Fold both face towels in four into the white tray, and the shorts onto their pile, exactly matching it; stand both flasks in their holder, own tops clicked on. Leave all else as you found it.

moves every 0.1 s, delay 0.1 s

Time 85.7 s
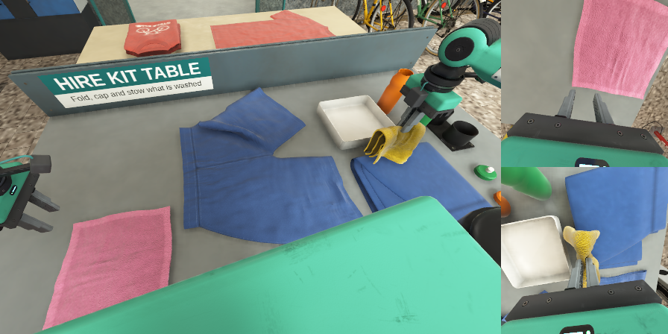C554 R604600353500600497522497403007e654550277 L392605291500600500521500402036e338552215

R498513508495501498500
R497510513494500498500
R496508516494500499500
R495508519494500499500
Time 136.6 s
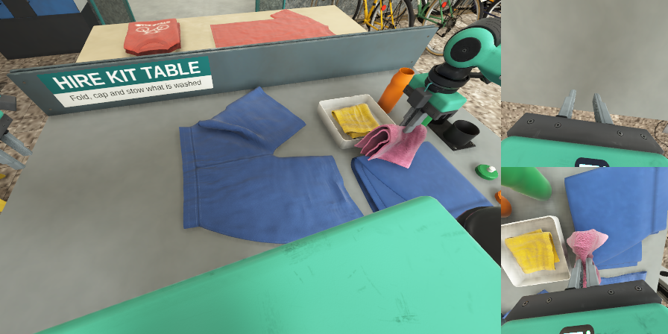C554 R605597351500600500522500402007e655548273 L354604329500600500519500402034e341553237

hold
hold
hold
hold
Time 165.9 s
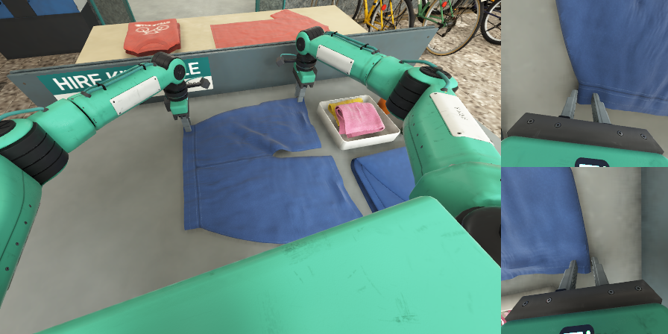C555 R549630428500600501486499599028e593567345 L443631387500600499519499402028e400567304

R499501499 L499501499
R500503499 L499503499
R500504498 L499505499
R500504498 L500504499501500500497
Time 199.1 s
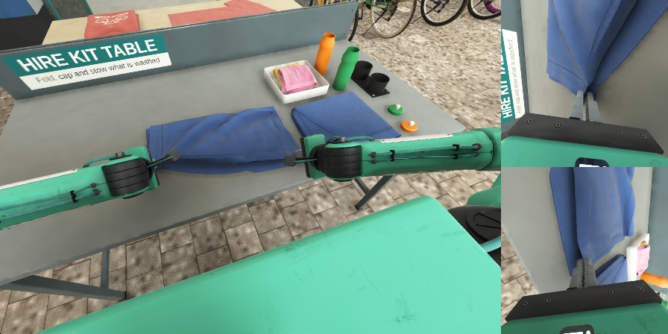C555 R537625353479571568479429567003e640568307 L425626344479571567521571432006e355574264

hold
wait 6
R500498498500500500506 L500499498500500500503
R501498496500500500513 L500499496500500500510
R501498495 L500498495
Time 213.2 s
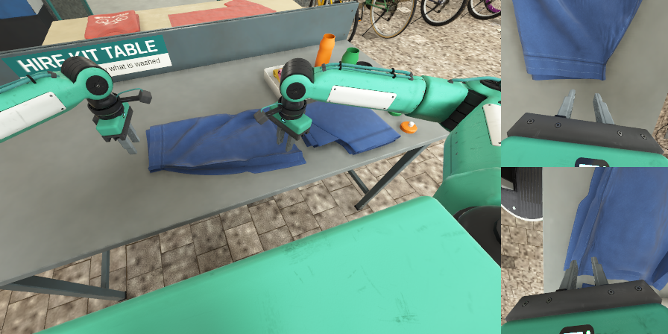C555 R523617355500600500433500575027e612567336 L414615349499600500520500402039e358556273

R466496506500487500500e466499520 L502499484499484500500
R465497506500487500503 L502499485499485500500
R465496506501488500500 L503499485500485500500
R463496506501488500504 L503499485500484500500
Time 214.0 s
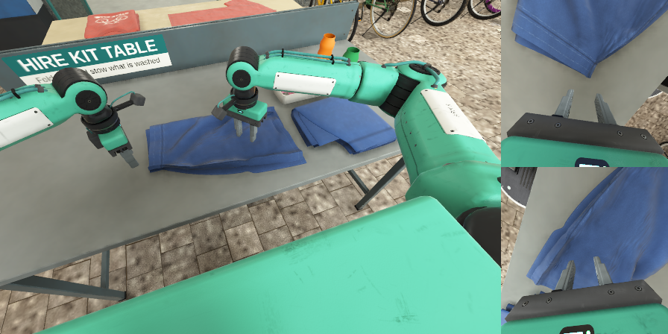C555 R492614361501600500411501546037e582567349 L416615337500600500563500422042e354557267

R464498502501488500500 L503498487500485500500
R465498501500488500500 L503498488500484500500
R467499500500488500500 L503500488500484500503
R468499499500489501500 L504499490500484500500
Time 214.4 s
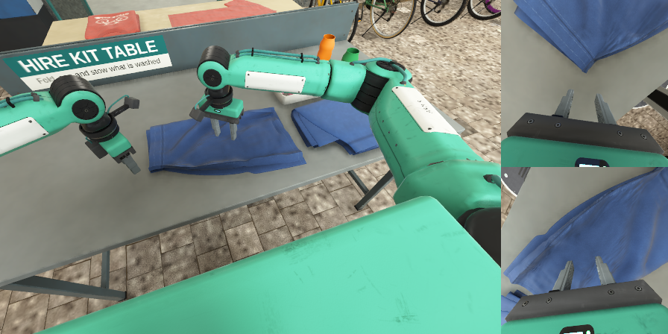C555 R477614362501600499404501529043e567567352 L417615332500600500579500439042e353557264

R469499498499490501500 L504499490501484500500
R470499497499490500500 L505499490501484500500
R469499497499490500500e468497500 L505500491502485500500
R468499497499491501500e468497499 L506500492502485500500
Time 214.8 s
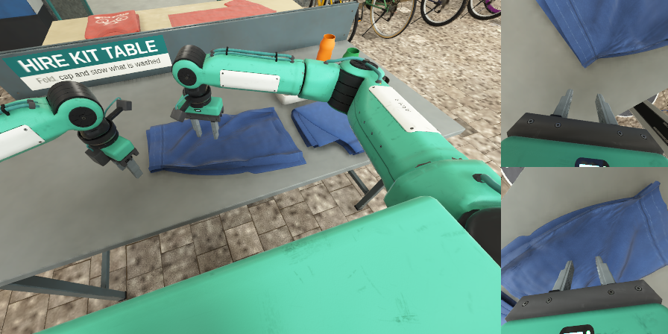C555 R464614361501600498401501514043e554566352 L419615328500600502591501459045e352558263

R468499496499491501500e466497498 L507500492501484500500
R469499495498490500500 L507500492501484499500e500498500
R468499495498490500500 L507500492502484500500e500498500
R468499495499491500500 L507499493502485500500
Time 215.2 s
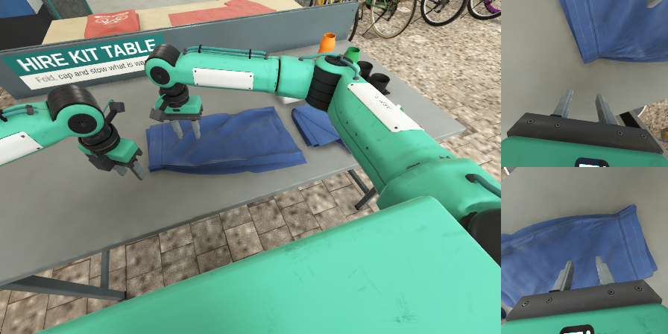C555 R450613360501600495400501499043e540564351 L421615325500600504598501482045e351556262

R467500495499491500500 L509500493502485500500
R467501494499491500500 L509501494502484500500
R467500494499490501500 L509500494501484500500
R468500493499490501500 L509500495501485500500
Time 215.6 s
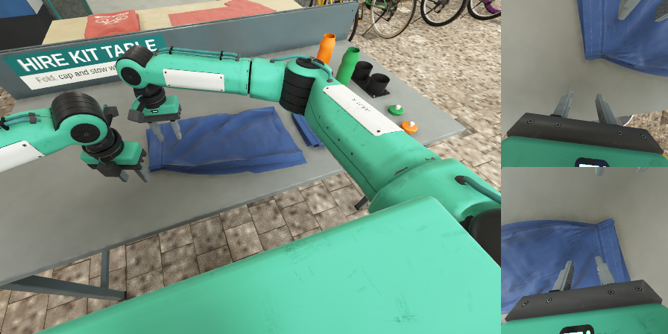C555 R435614358502600493401501486043e524564346 L425616322498600507600501505045e352558263

R472500493499492501500 L508500496501487500500
R476500494499493500500 L507500496501488500500
R482500496500495500500 L506499497501491500500
R488500496500497501500 L504499498501494500500
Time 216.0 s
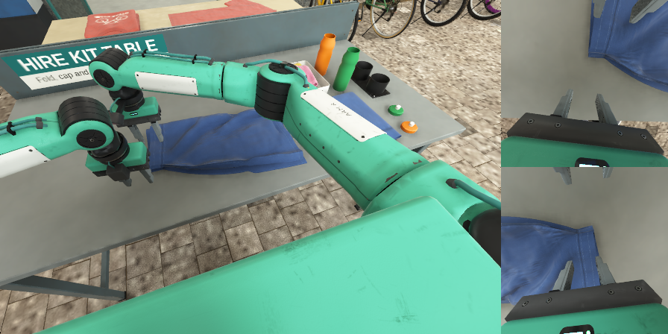C555 R423615355503600492404501474043e512563341 L428616321497600508597501524045e353559264

R495499498500498501500 L503499499
R499499499
L501499499500500500500
hold
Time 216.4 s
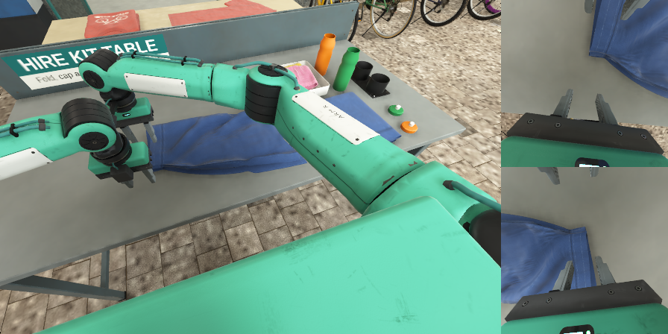C555 R420615355503600492404500471043e510563340 L428616321497600508596500528045e353559264

hold
hold
L502499500
R503499500 L503499500
hold
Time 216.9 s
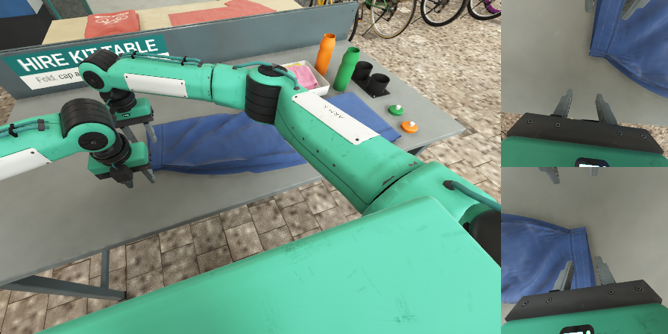C555 R420615355503600492404500471043e511563341 L428616321497600508596500528045e353559264

hold
hold
B501500500
B507498500
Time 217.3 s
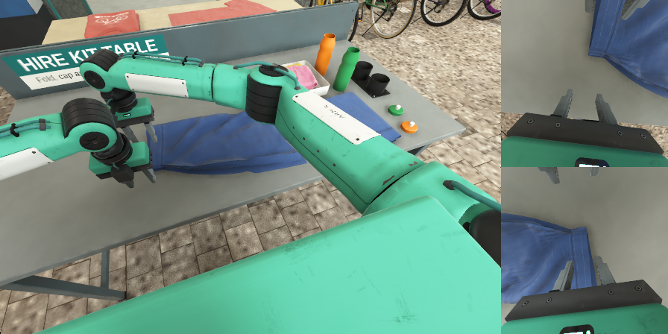C555 R421615355503600492404500471043e511563341 L429616321497600508596500528045e353559265

B519495500
R501500501 B532492500
B541490500
L501501502 B544489500
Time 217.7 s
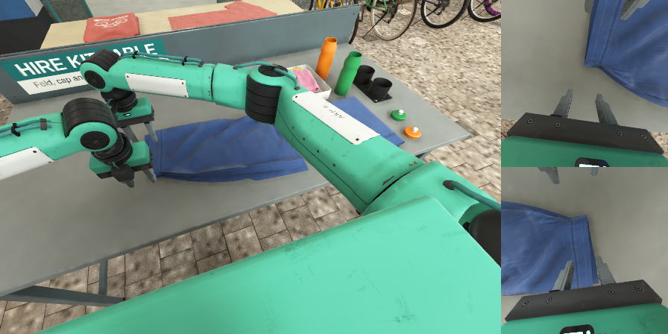C554 R421615356503600492404500472043e511563341 L429616321497600508596500528045e353559265

B539490500
B529493500
B517496500
hold
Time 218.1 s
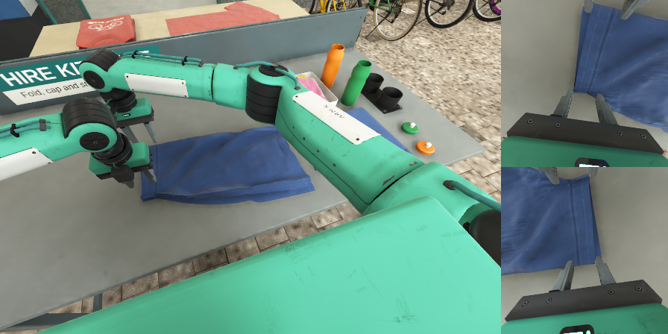C555 R421615354503600491404500471043e511563339 L429616320497600508596500528045e353559263

hold
hold
hold
hold
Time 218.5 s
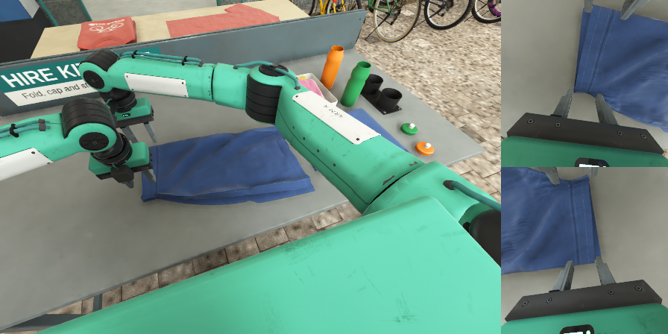C554 R421615355503600492404500471043e511563341 L429616321497600508596500528045e353559265

hold
hold
hold
R502505499 L503505500
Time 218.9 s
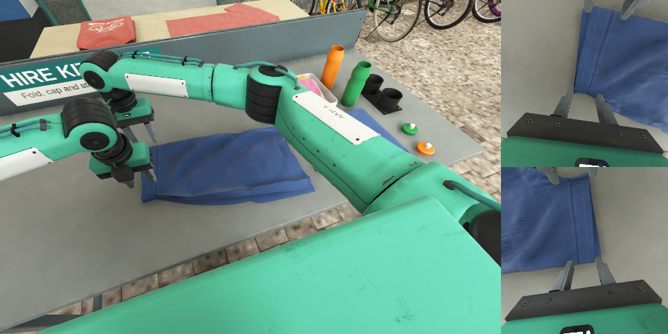C555 R421615355503600492404500471043e511563341 L429616321497600508596500528045e353559265

R503512499 L505512502
R503517498 L506518502
R502518498 L506519502
R502517498 L504517501501499500500
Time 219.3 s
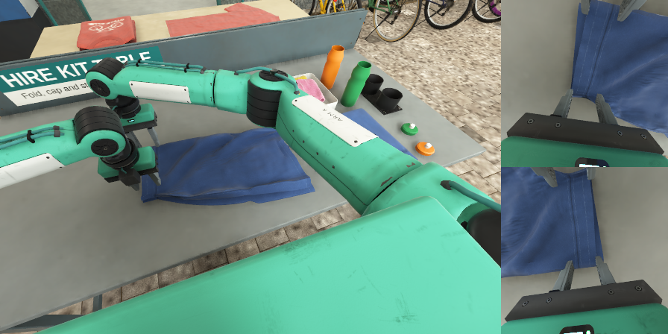C555 R421622354503600492404500472043e511567340 L431623321497600508596500528045e355563266

R502514498 L502514500
R501510499 L501511499
R501507500 L501507499
R501505500 L501504499
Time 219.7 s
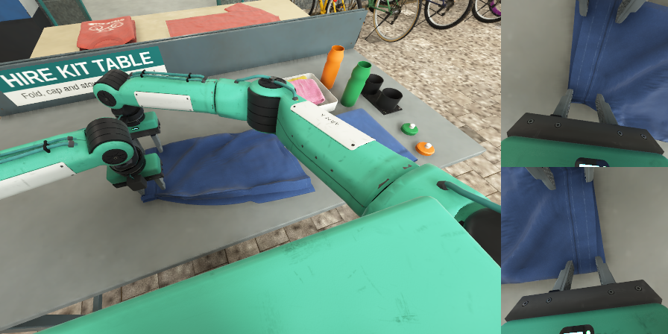C555 R421627354503600492404500472043e511570340 L431628322497600509596500529045e355566266

L501502500
R501500499
hold
L501499499
hold
R501500499
R501502499 L501502499
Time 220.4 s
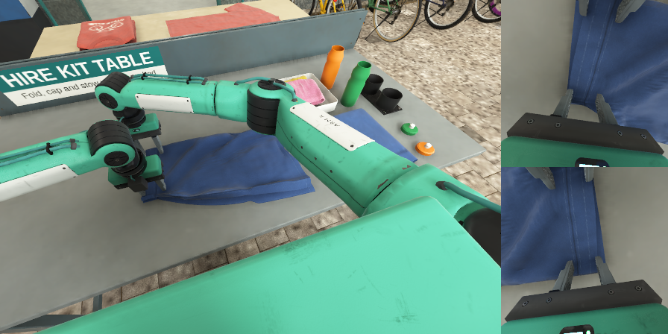C555 R421628354503600492404500472043e511570340 L431629322497600509596500528045e355566266

R502504499 L501504500
R502505499 L501506500
R502505499 L501505500500500500497
R501504499 L501504500
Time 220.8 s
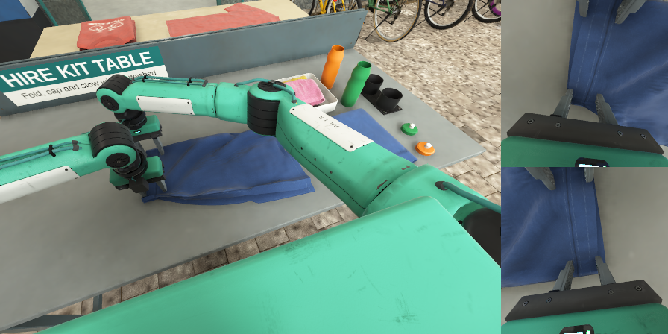C555 R421630354503600492404500472043e511572339 L431631322497600509596500528044e355568266

R501503499 L501504500
hold
L501503500
hold
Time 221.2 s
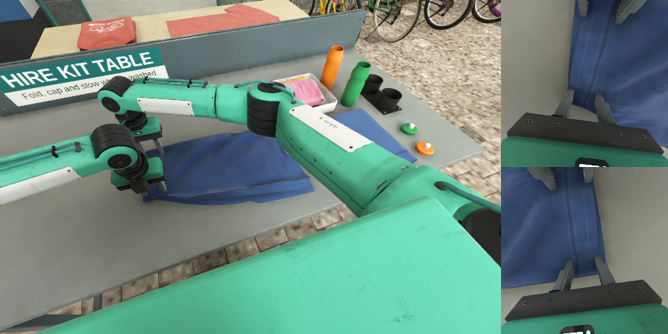C554 R421630355502600492404500472043e511572340 L430631322497600509596501528042e355568267

hold
R501503499500500500490 L501502500500500499490
hold
R502502499 L501503500
L501503500500500500500
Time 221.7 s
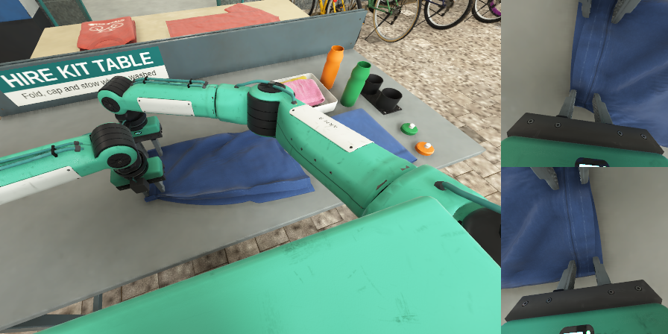C554 R421630354502600492404500472033e511572340 L430631322497600508596500528033e355568266

R502503499500500500490 L501503500500500500490
hold
R502503500500500499497 L502502499500500500497
hold
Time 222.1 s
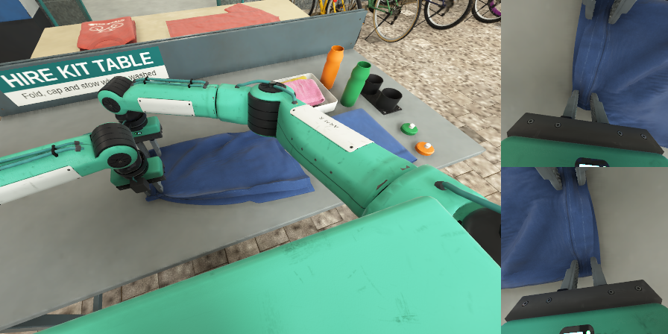C554 R421630354502600492404500472022e511572340 L430631322497600508596501528021e355568267

R502503500500500500490 L501503499500500499490
L501503499
L501503499500500500500
hold
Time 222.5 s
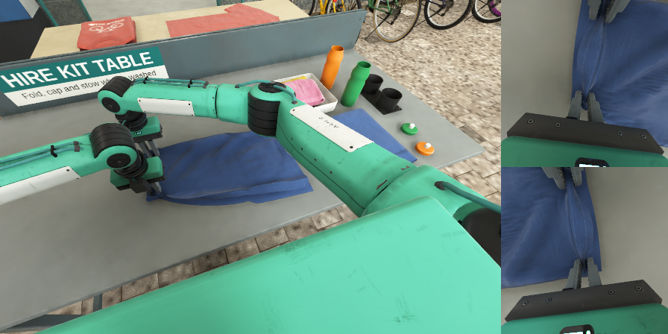C554 R421630354502600492404500472013e511572340 L430631322497600509596500528012e355568266

R502503500499500499494 L501503499500500500494
R502503500500500499494 L501503499500500500494
R501503499500500500500 L501503499500500500495
L501503499499500500495
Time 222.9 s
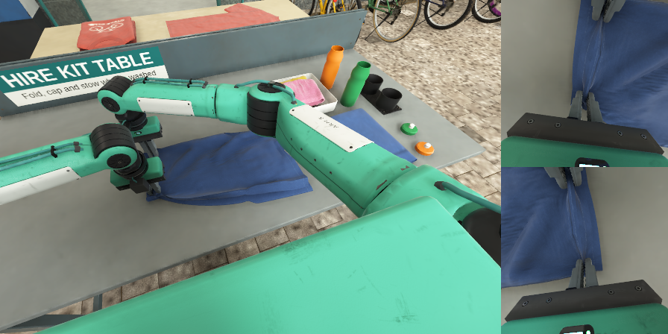C554 R421630354502600492404500472005e511572340 L430631322497600509596500528009e355568266

L501503500499500500495
hold
L501503499
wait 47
R502497500 L503497500
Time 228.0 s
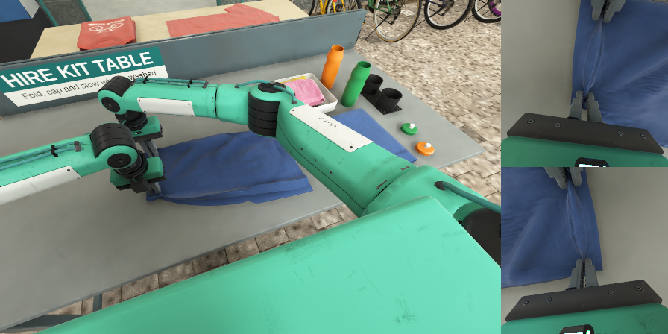C554 R421630354502600492404500472005e511572340 L430631322497600509596500528009e355568267

R504489501 L505490500
R508481502500500500495 L508482501
R511474502 L510475502
R513472502499501501500 L513472503
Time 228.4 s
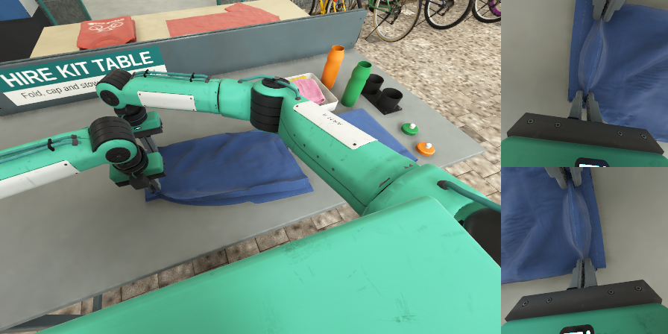C555 R424623355502600492404500472003e515569341 L433624323497600508596500528009e357565269

R513474502 L513474503499500501500
R515475504499500501500 L514475504
R516476505500500502500 L516476504499500502500
R518476505500500502500 L517476504
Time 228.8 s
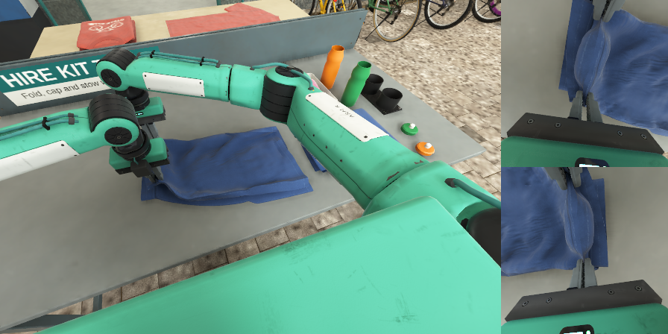C555 R430613357500600491404498472003e521565345 L439614325496600507596502528009e361561275

R519476505499500502500e517489508 L519477504500500502500e513485519
R519477505 L519478504500501502500
R519479504499500501500 L519478505499500502500
R519480505499500502500 L519479505499500502500
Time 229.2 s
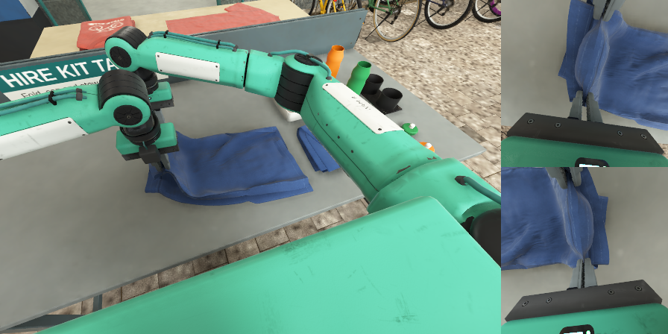C555 R437603359498599490404495472003e529561348 L446605327493600507596505528009e367554283

R519480505499500503500 L519480506499500503500
R520480505499500503500 L520481505499500503500
R521481506499500503500 L521481505499500503500
R522481506 L522481506500500503500e521480517
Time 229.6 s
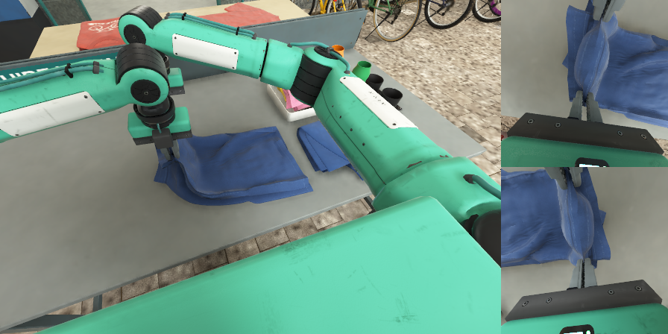C555 R445595361493599489404490472003e539559351 L454596329489599505595509528009e375549291

R521483505499500502500 L521482506500500503500e522472515
R520484505499500503500 L520484505499500502500e521476513
R518488505 L517488504499500502500
R513490503500500501500 L513491503
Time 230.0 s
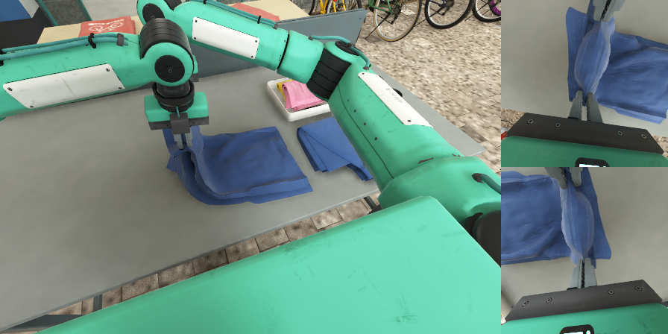C555 R453589364490599488405487472003e547558352 L462590332486599504595513528009e384540297

R508493502500500501500 L509493502
R504496500
hold
R500499499
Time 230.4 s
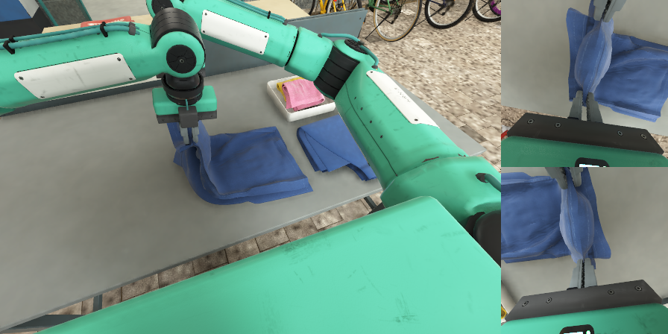C555 R456587365489599487405486472003e549557352 L465588333485599504595513528009e386539298

L501499499500500501500
L501499499
hold
hold
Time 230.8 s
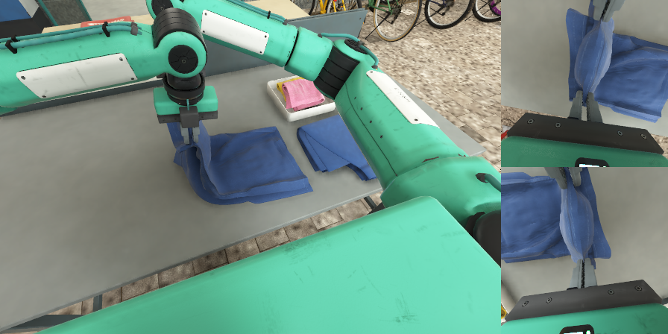C555 R456587365489599487405486472003e549557352 L465588333484599504595514528009e387538298

hold
hold
R499499498 L499500499
hold
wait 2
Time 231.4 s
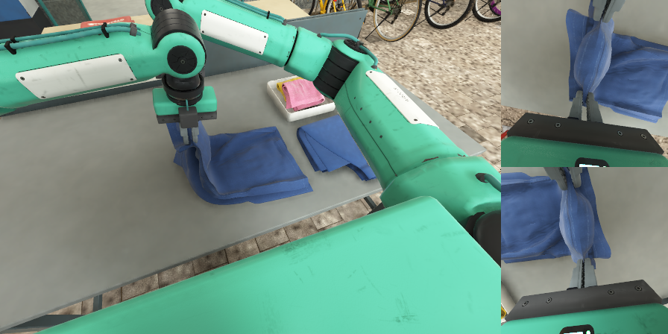C555 R455587364489599487405486472003e549557352 L465589333484599504595514528009e386539298

hold
R496502498 L496502497500501499500
R491505496500500499500 L491505495
R485509494501500498500 L485509494501500498500
R482512493501500498500 L481511493501500497500
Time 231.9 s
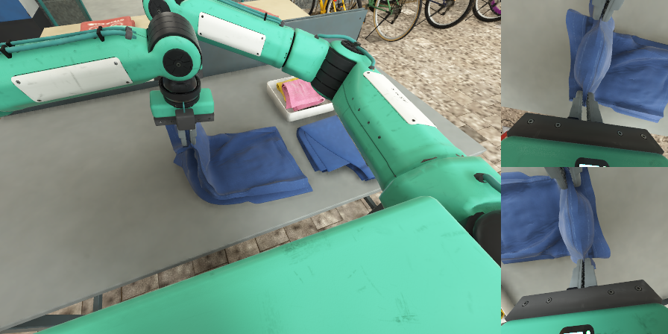C555 R453589364490599487405487472003e545558352 L462590332486599504595513528009e382541296

R480513493501500498500 L480513492501500497500
R481513493501500498500e479502496 L481514493501500498500
R482514493502500498500e479500496 L482514493501500498500
R483514493502500498500 L483514493501500498500
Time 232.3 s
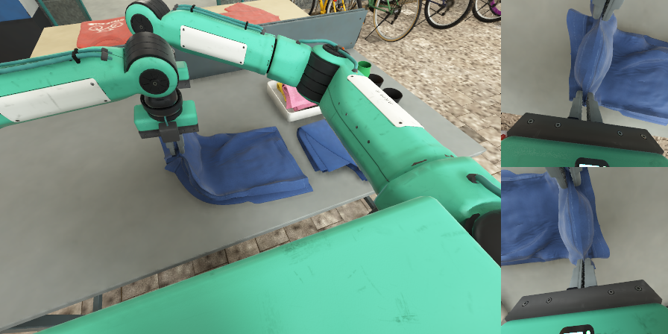C555 R445595361494599489404491472003e537559350 L454596329489599506596509528009e373546289

R483515493501500498500 L484515493501500498500
R484515494501500498500 L484515494501500498500
R484516494501500498500 L484515494500500498500
R484516494 L484516494500500498500
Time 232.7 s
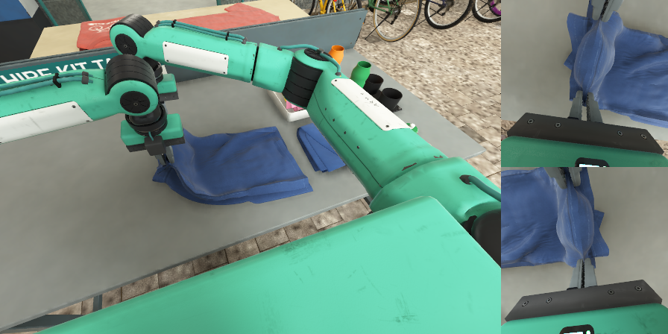C555 R437602359497599490404495472003e529561348 L446603327493599507596505528009e366550282

R484516494501500499500 L484517494e486508484
R485516494501500499500 L484517494501500499500
R486517494501500498500 L486516494501500498500
R486518495 L486518494
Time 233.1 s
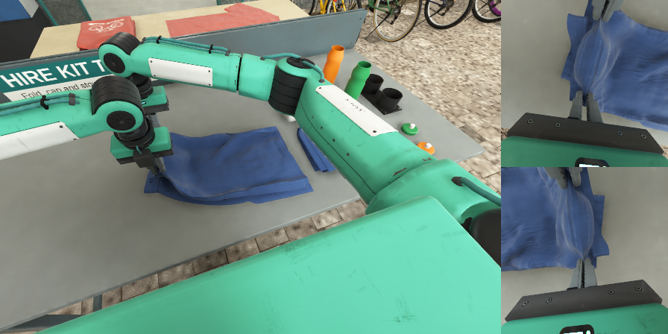C555 R430609357499600491404497472003e521564345 L439611324495600508596503528009e360554275

R486518495501500499500 L486519495500500498500
R487518495501500499500 L487518496
R487518495 L488519495
R488519495 L488519495501500500500
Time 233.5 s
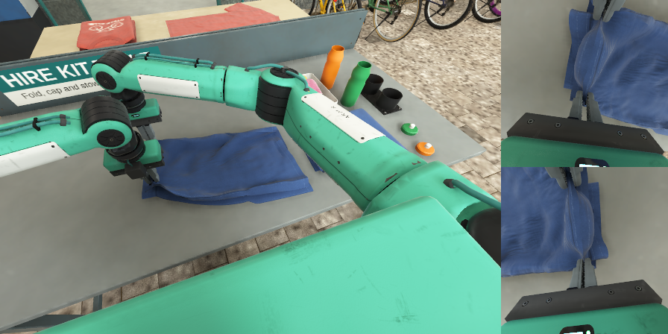C555 R424618355502600492404499472003e514567341 L433619323498600508596500528009e356559269

R490517496 L490517496
R492514496 L492514497
R495511497 L495511498
R497508498 L497508498
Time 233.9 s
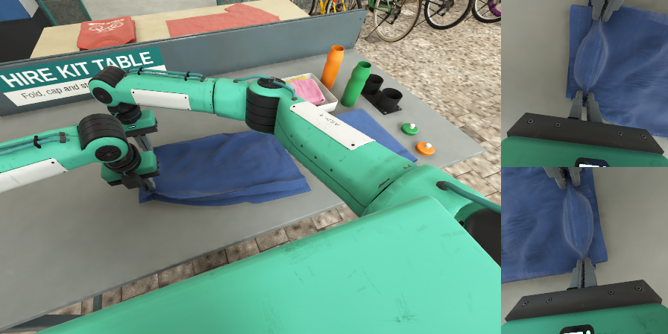C555 R419625353502600492404499472003e510571339 L429627321498600509596500528009e354562265

R499503499
L500501499
hold
hold
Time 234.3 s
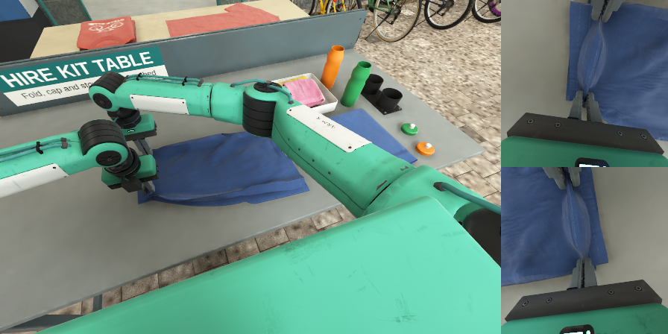C555 R418627353502600492404499472003e509571338 L428628321498600509596500528009e353563264

hold
hold
hold
R502499500 L502498500
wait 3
R501499499500500499500 L501499497
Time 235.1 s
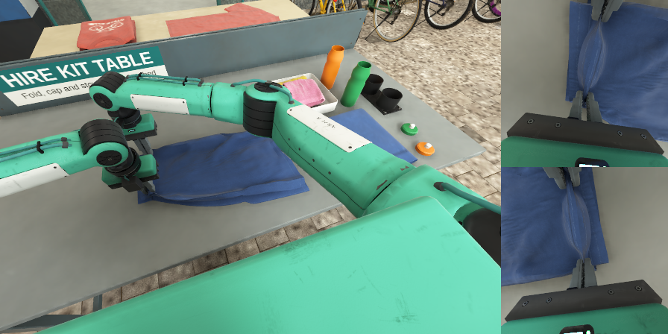C555 R419627353502600492404499472003e509571338 L428628321498600509596500528009e353563264

R502499498500500499512 L502499495500500500510
L502499496500500500506
L501499498
hold
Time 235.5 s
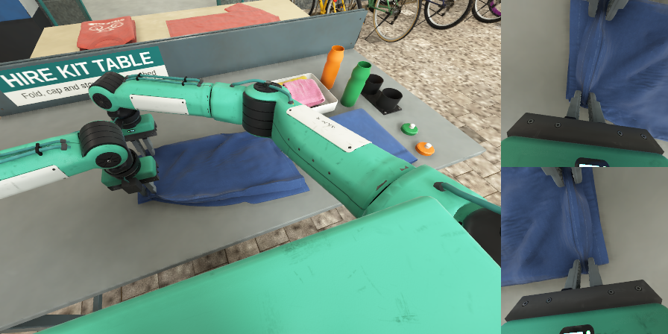C555 R419627353503600492404500472015e509571338 L428628320498600509596500528015e353563264

hold
R500498499
hold
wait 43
R502499500500500501516 L501499499500500500515
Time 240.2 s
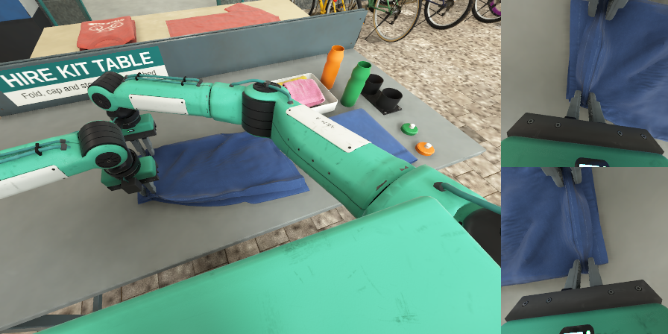C555 R419627353503600492404500472015e509571338 L428628320498600509596500528015e353563264

R501499499
R500499499500500500526 L500499499500500500523
R499498499 L499498499
R499497499500500500503 L499497499500500500504e499497499
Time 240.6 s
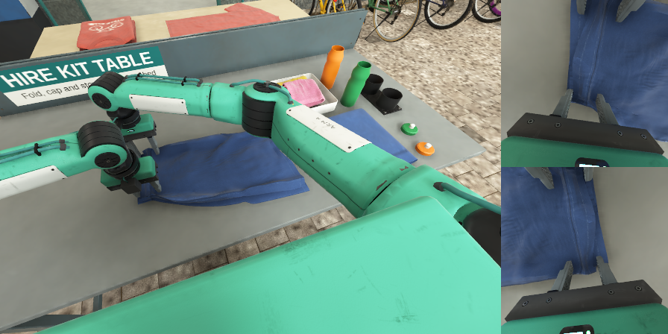C555 R418627353502600492404500472047e508571338 L428628320498600508596500528046e353563263

R498496498 L498496499e499495499
R497494497e493493498 L496495499
R494491496e491492496 L493491498
R492489495 L492489498
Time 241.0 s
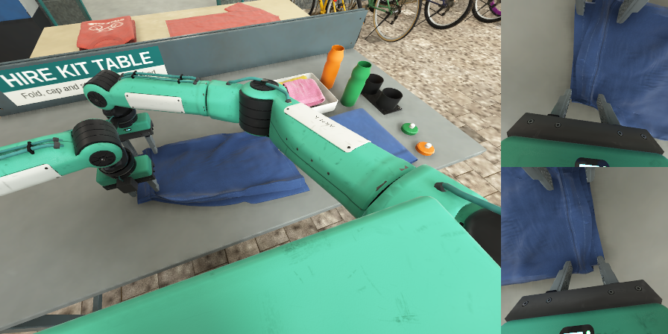C555 R416624352502600491404500472050e506568337 L425626320498600508596500528050e351561261

R495492496 L494492499
hold
hold
hold
